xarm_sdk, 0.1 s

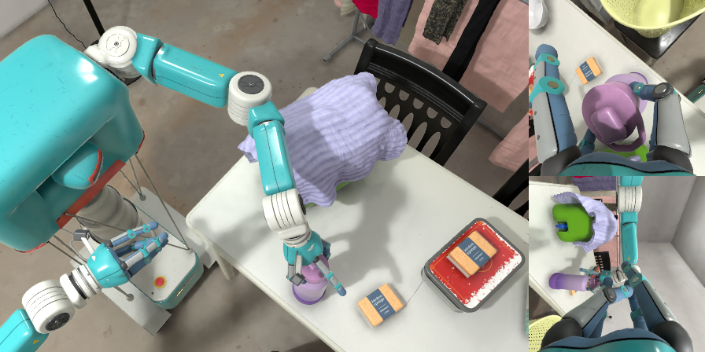R 406 -5 1106, 22 97 -14, 71 -6 70, 0, tips 0 21 111, 18 0 131, 0 26 131, -18 0 131. L 673 166 945, 43 -7 -90, -17 -98 -1, 48, tips 0 31 123, 91 0 113, 0 -31 123, -89 0 114. Camera 759 -72 1923, -29 33 -90, 79 61 -3
right.set_servo_cartesian([405.7, -4.7, 1105.8, 101.2, -44.5, 159.1])
right.set_gripper_position(0)
right.move_thumb(0.0, 21.0, 110.8)
right.move_index(18.0, 0.0, 130.8)
right.move_middle(0.0, 25.8, 131.3)
right.move_ring(-18.0, 0.0, 130.8)
left.set_servo_cartesian([672.6, 165.8, 944.9, -179.5, -25.8, -10.2])
left.set_gripper_position(326)
left.move_thumb(0.0, 30.9, 122.6)
left.move_index(90.7, 0.0, 113.0)
left.move_middle(0.0, -30.9, 122.6)
left.move_ring(-89.2, 0.0, 114.3)

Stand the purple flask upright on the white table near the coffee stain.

right.set_servo_cartesian([404.8, -5.0, 1106.1, 101.1, -44.5, 159.1])
right.move_thumb(0.0, 22.8, 109.4)
right.move_index(17.9, 0.0, 130.8)
right.move_middle(0.0, 22.6, 130.3)
right.move_ring(-17.9, 0.0, 130.8)
left.set_servo_cartesian([672.0, 165.6, 961.4, -179.5, -26.0, -10.2])
left.set_gripper_position(225)
left.move_thumb(0.0, 6.1, 111.6)
left.move_index(85.1, 0.0, 117.0)
left.move_middle(0.0, 2.7, 105.4)
left.move_ring(-83.9, 0.0, 118.1)
